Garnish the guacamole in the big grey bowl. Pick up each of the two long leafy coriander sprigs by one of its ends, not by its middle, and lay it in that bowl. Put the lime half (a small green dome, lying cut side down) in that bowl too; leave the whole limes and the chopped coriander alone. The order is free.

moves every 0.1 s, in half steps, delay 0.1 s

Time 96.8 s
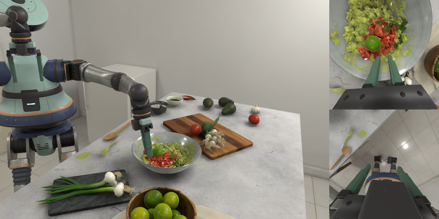C522 R372569483500600501405500469080e301522484 L491626450518597483540477412022e452578525

hold
hold
L500484500
L499466503500500500540
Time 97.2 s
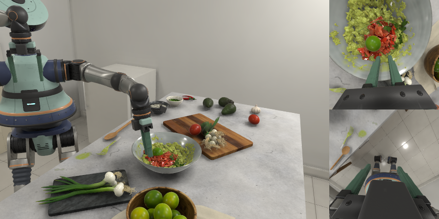C522 R372569483500600501405500469080e301522484 L491626450518597483540477412022e452577525

L491448509500500500540
L483436519500500500540
L468438540500500500540
L454446557500500500540
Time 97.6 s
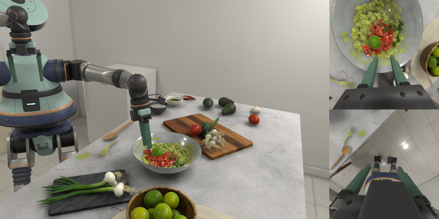C522 R372569483500600501405500468080e301522484 L488614453518597482540476412044e456574531

L446454568
L441460572
L440462570e522492560
L440464570e518488556
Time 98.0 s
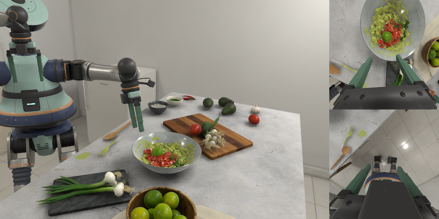C522 R372569483500600501405500469080e301522484 L476604467519597482540476412080e463573546

L448468562
L457472554
L468480540
L479488525
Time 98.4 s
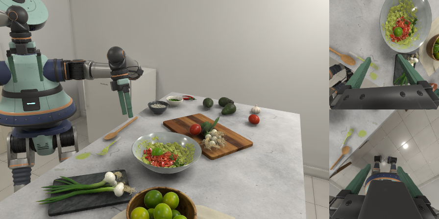C522 R372569483500600501405500468080e301522484 L466597480519597482540476412080e465571554

L488494512
hold
hold
hold
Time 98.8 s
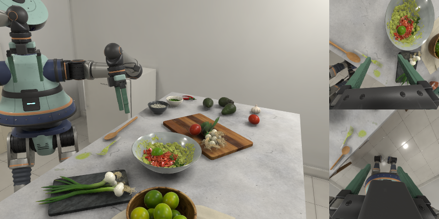C522 R372569483500600501405500469080e301522484 L464596482518597482540477412080e465571555

hold
hold
hold
hold
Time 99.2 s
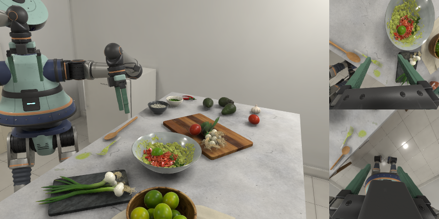C522 R372569483500600501405500469080e301522484 L464596482518597483540477412080e465571555

hold
hold
hold
hold
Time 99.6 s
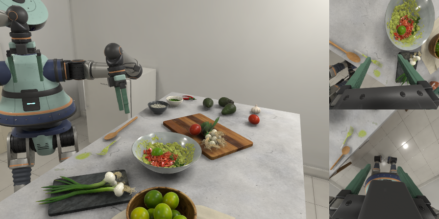C522 R372569483500600501405500469080e301522484 L464596482518597483540477412080e465571555

hold
hold
hold
hold
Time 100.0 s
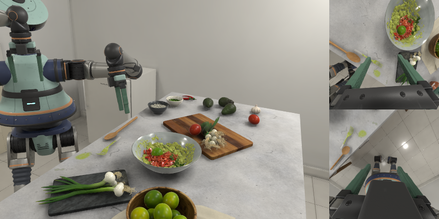C522 R372569483500600501405500469080e301522484 L464596482518597483540477412080e465571555

hold
hold
hold
hold
